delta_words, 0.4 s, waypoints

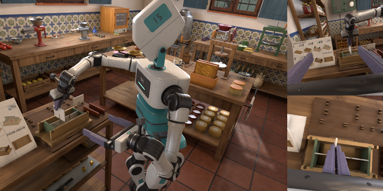R -446 673 1041, -37 89 25, 55 -1 84, 3. L -128 504 680, -82 9 57, 57 2 82, 128. Base. Camera 853, 5 46 89, 99 -10 0

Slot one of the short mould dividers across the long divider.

R down 18 tipaway 0 close 3 L right 0 tipaway 0 B500500500
